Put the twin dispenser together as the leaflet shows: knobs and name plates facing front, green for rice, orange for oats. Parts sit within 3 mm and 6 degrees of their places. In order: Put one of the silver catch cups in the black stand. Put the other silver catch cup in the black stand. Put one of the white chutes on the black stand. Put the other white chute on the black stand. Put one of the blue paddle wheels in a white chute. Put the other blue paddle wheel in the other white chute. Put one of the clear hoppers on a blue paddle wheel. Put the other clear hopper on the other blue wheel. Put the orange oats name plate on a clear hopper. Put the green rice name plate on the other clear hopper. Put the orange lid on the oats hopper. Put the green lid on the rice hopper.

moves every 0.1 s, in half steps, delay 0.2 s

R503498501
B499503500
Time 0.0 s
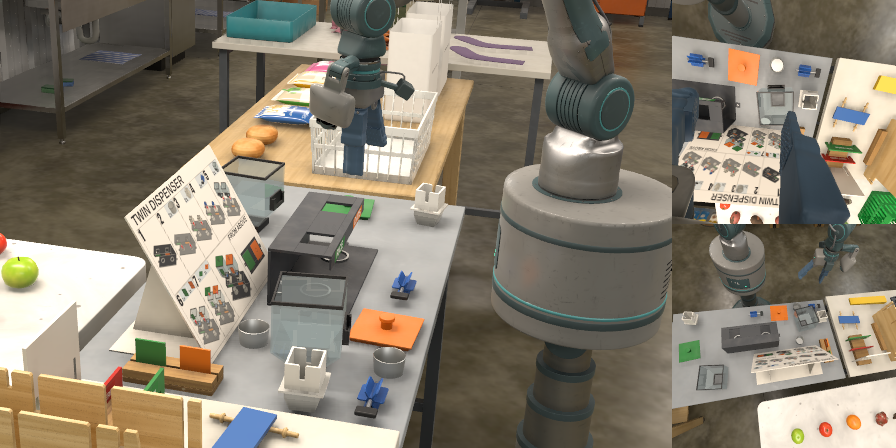C523 R512627617501600500462500408090e584525666

B495510500
B490520500
B484531500
B479540499
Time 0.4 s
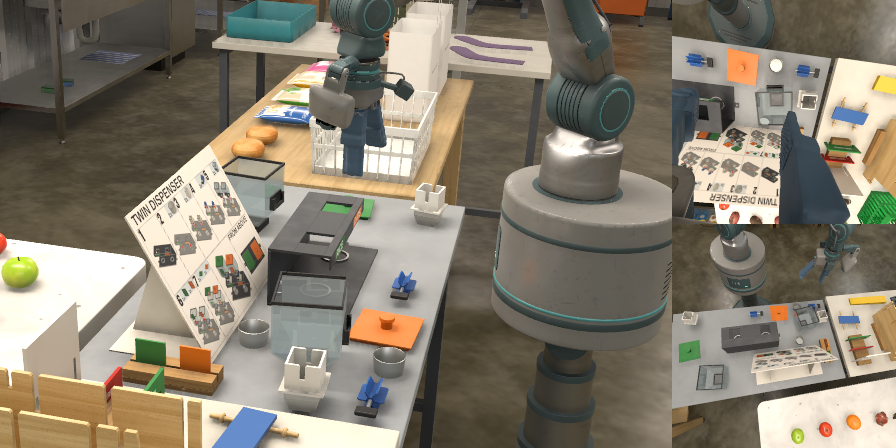C523 R512627613501600500462500408090e584525662

B475548499
B472555499
B469560500
B468563500
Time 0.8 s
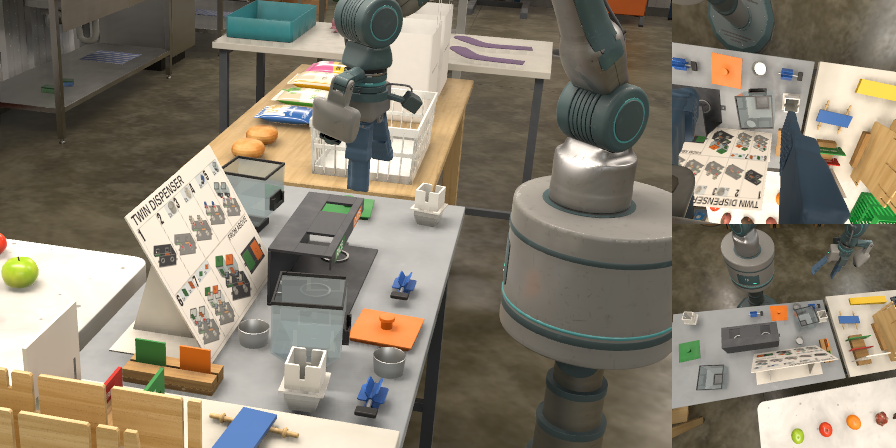C523 R514627592501600500462500408090e586525641

B467565499
B468564499
B469561499
B471556500
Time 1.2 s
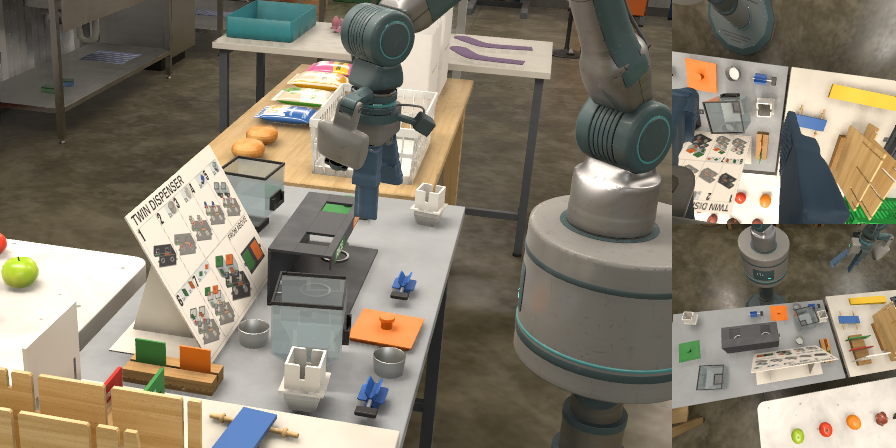C523 R516628564501600500461501408090e588525613

B474550500
B478543500
R503496503 B483534500
B488523500
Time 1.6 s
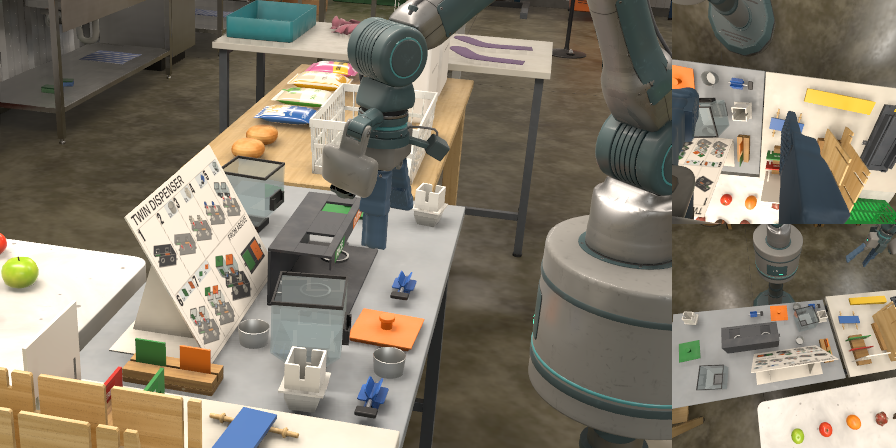C523 R518627541501600500461501408090e590525590

B494512500
hold
hold
hold
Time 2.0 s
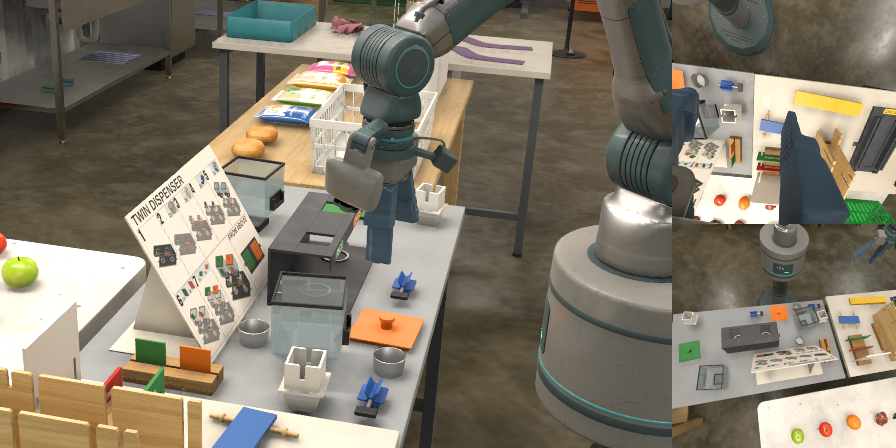C523 R518627534501600500461501408090e590525583

hold
hold
hold
hold
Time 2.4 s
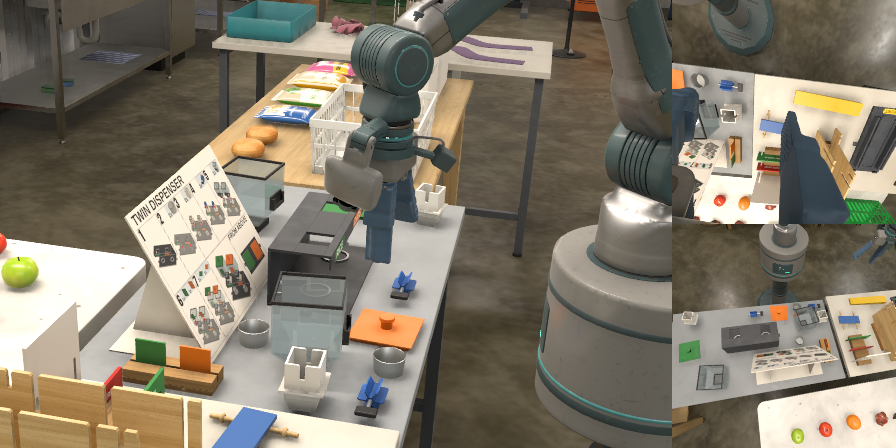C523 R518627534501600500461501408090e590525583

R503498501
R503508501e497514497
R503526501e497530497
R503544501e497544497
R503550501e495548498
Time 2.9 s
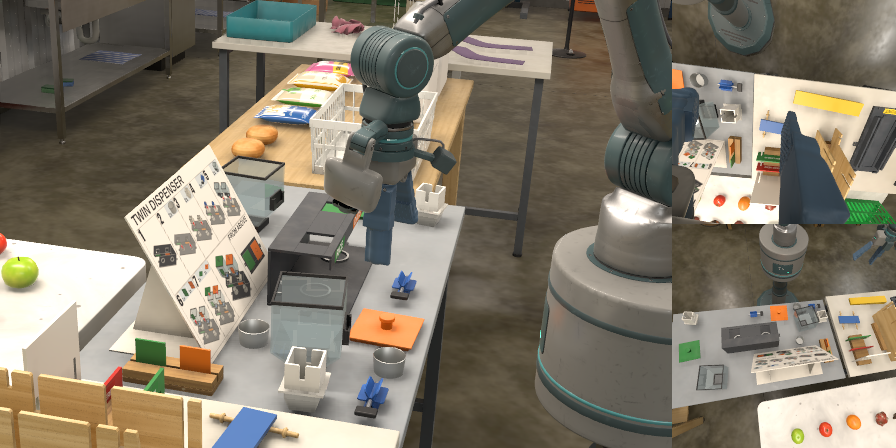C523 R518630534501600500461501408090e590527583

R505550502e497548497
R505544502e497546499
R503528501e500544500
R503510501
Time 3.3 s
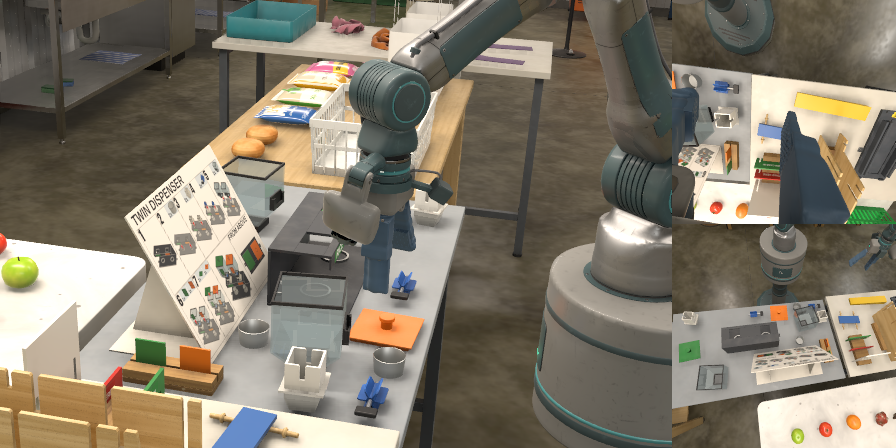C523 R518640534501600500461501408090e590536583

hold
hold
hold
hold
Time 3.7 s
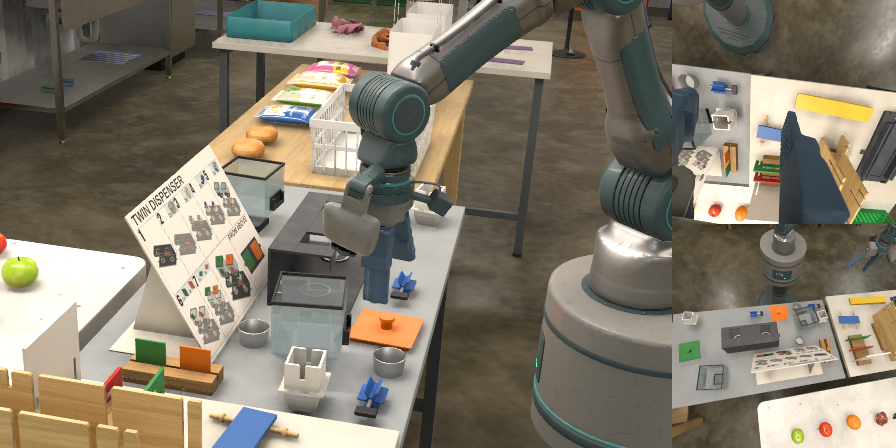C523 R518642534501600500461500408090e590539583

hold
E509499
E529496
E559491
E592487
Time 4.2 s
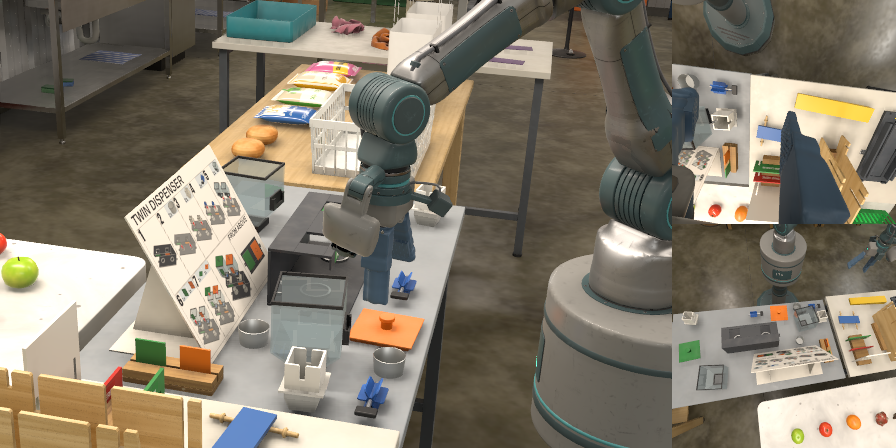C523 R518642534501600500461501408090e590539583

E623482
E647479
E663477
E669476
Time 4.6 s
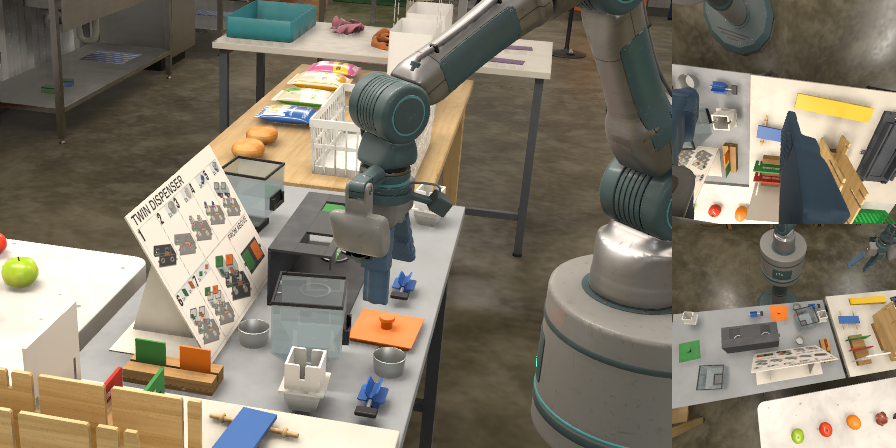C523 R518642534501600500461501408090e590539583

E667476
E655477
E634480
E606485
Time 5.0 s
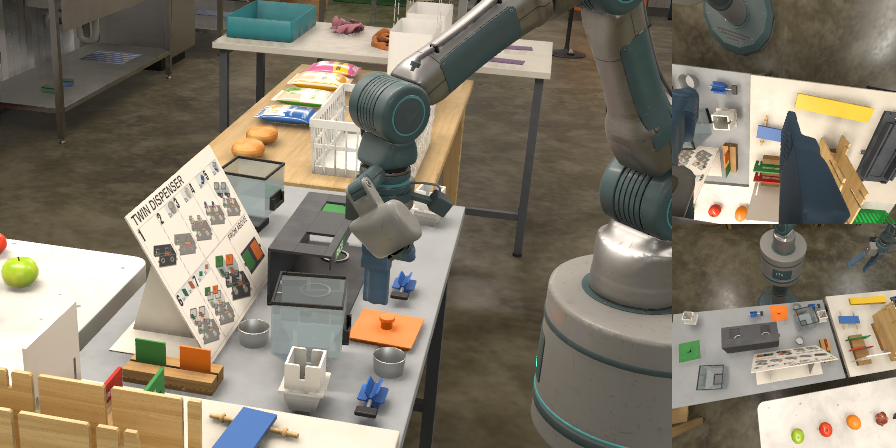C523 R518642534501600500461501408090e590539583

E571490
hold
hold
hold
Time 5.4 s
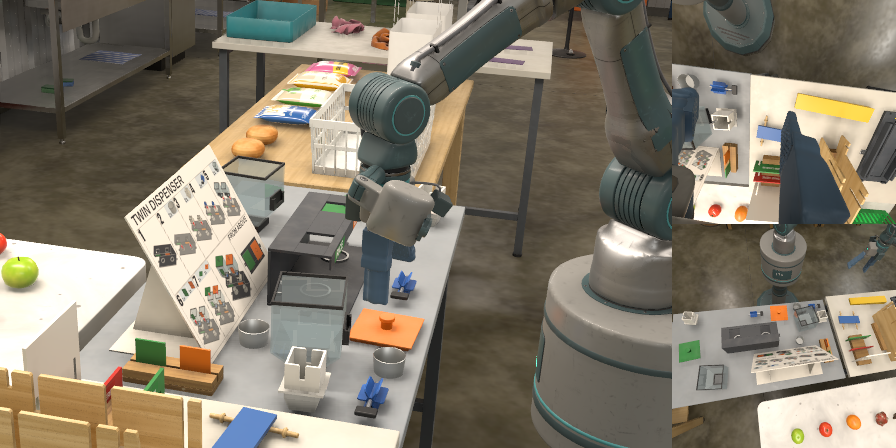C523 R518642534501600500461501408090e590539583

hold
hold
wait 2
R504500520500502500482
R505504543498506496500
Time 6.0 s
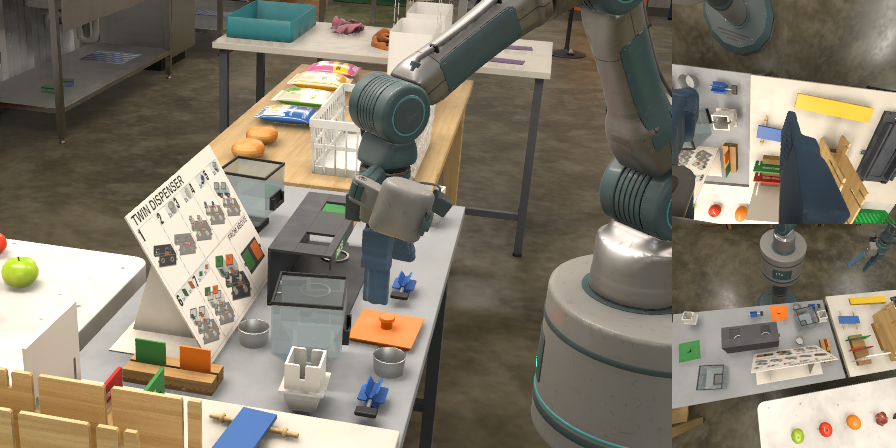C523 R518642534501600500461501408090e590539583

R507516576495518489500
R509532597490530483500
R511552613484544477500
R514564616480556472500
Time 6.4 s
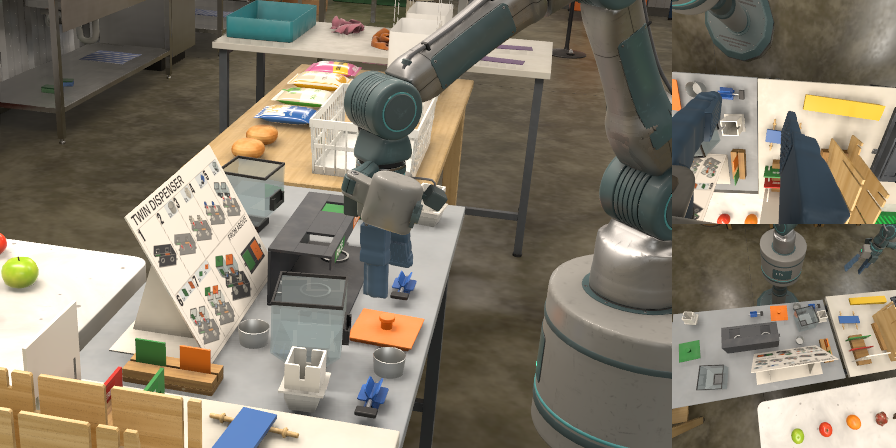C523 R519646547507600496451500413072e590538589

R514572613474564469500
R514578609467570469500
R599580543456576521500
R514580605454580478500
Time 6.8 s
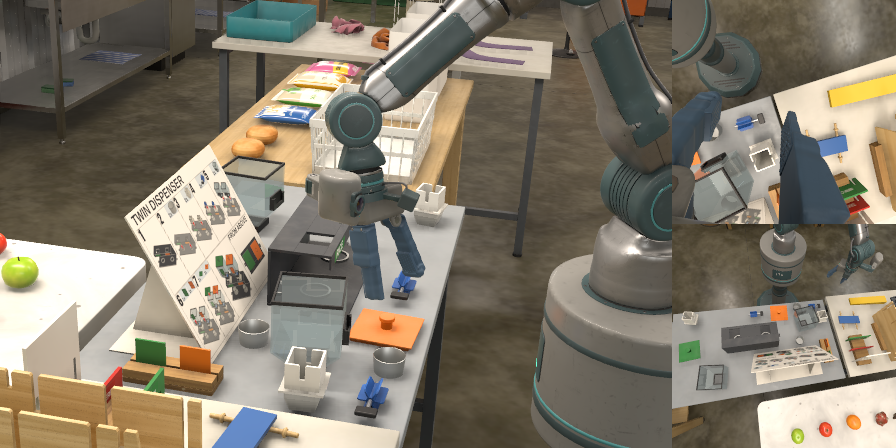C523 R521660569521594472419500441072e581540602

R512580603452580484500
R509580601450580491500
R507580604451578498500
R506580607454574505500
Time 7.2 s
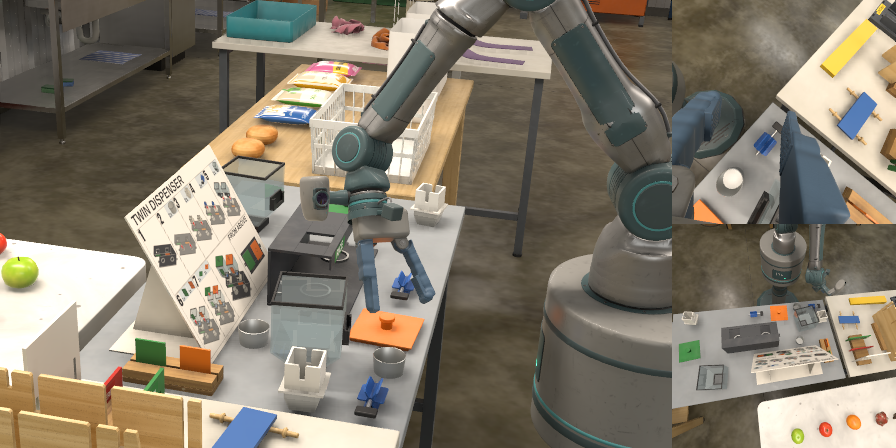C523 R523679592500572430400500501072e570547623

R505580608458568509500
R504578607466560513500
R503572597474548512500
R504562581481536512500
